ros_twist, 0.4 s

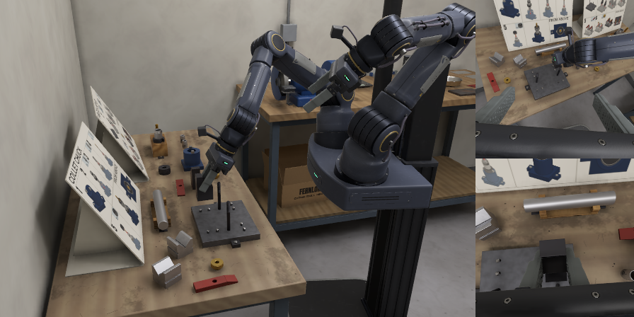R 548 175 961, 53 10 -84, 19 -98 1, 28. L 270 313 1262, 67 -29 -68, -30 -95 12, 110. Base. Camera 510 1313 1542, -5 -91 -40, -100 6 0

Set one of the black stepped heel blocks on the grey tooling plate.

right_twist: {linear: {x: -0.001, y: 0.009, z: -0.044}, angular: {x: 0.00, y: -0.01, z: 0.02}}
right_gripper: {position: 0.000}
left_twist: {linear: {x: 0.000, y: 0.000, z: 0.000}, angular: {x: 0.00, y: 0.00, z: 0.00}}
left_gripper: {position: 0.110}
cmd_vel: {linear: {x: 0.000, y: 0.000}, angular: {z: 0.000}}
